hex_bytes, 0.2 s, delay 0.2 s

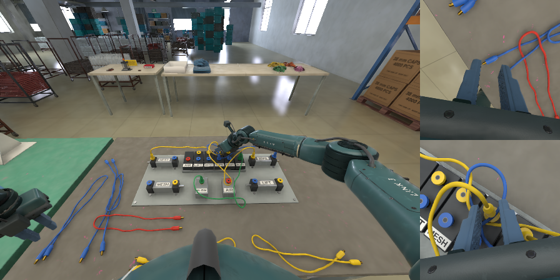R 49 497 542, -46 77 45, 69 0 72, 24. L -457 434 141, 0 100 -1, 62 1 79, 24. Base. Head -2 39. Camera 586, 0 63 78, 100 0 0

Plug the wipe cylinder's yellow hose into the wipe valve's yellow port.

80E800745800800800C88800800800800800800C7E800800800800800
